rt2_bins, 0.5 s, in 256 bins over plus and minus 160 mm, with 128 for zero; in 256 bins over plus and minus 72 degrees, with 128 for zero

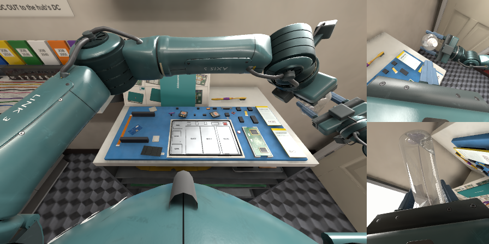R 466 -446 140, 98 19 2, -12 70 -70, 58. L 392 -319 203, 33 -75 -58, -92 -40 0, 0. Base. Head 0 46. Camera 110 0 389, 70 0 -72, 0 -100 0

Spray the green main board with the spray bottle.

0 135 116 121 128 127 118 134 128 128 128 128 128 128 255 128 128 128 128 128
